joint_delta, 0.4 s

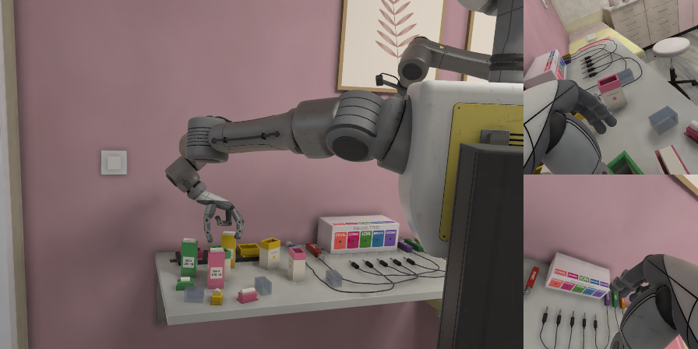R joints 100 29 -63 86 -114 94 -105, 611 93 455, 0 0 -100, 100 0 0, 104, tips 9 -10 133, 25 112 135, 7 113 135, -11 113 131. L joints 48 71 -59 49 137 -84 -83, 553 575 138, -22 -19 -96, -43 90 -8, 66, tips 12 -10 134, 25 -92 136, 6 -92 135, -11 -43 71. Torso joints 901. Camera -765 304 563, 98 12 -17, 13 -99 5

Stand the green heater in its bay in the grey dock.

L478525491533511580624501t500500500i500500500m500500500r500500500
